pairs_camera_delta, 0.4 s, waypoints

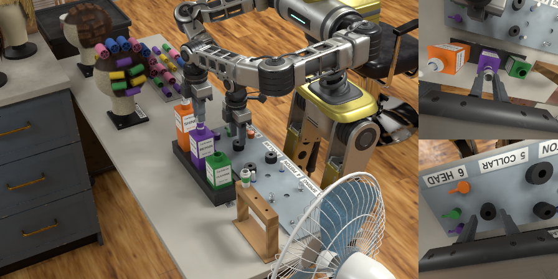R 93 -7 2016, 6 82 57, 43 49 -75, 50. L -29 -71 1835, 7 82 56, 43 49 -76, 20. Base. Camera 1979, -7 -82 -57

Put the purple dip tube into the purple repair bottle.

R: position x=+2 y=+19 z=+13 rotation rx=-0.1 ry=-0.2 rz=+0.6 | L: position x=+2 y=+22 z=+15 rotation rx=+0.1 ry=-0.5 rz=-0.2 grip=-4 | base forward=-1 left=+0 turn_left=+0.0
